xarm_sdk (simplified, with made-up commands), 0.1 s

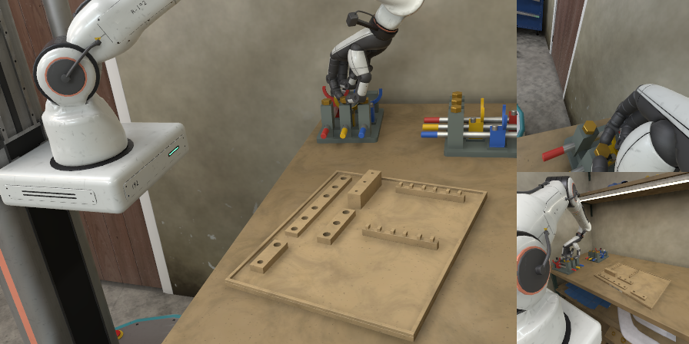R 500 410 96, -14 -17 -97, -72 69 -2, 8, tips 24 43 154, 26 84 157, 9 62 105, -14 57 94, -30 55 84. Base. Camera 798 -847 541, -36 83 -42, 93 34 -13
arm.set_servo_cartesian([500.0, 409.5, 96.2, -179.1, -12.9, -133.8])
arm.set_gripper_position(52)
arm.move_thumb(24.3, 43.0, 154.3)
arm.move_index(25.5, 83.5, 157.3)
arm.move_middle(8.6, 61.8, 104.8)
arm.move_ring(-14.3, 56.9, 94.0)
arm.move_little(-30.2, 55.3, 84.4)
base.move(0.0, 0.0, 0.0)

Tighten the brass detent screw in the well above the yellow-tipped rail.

arm.set_servo_cartesian([500.8, 409.2, 96.9, -179.5, -12.0, -156.7])
arm.set_gripper_position(0)
arm.move_thumb(27.3, 67.0, 144.3)
arm.move_index(29.5, 63.5, 144.3)
arm.move_middle(8.6, 61.7, 99.8)
arm.move_ring(-14.3, 56.9, 90.1)
arm.move_little(-29.2, 56.3, 80.4)
base.move(0.2, 0.0, 0.0)
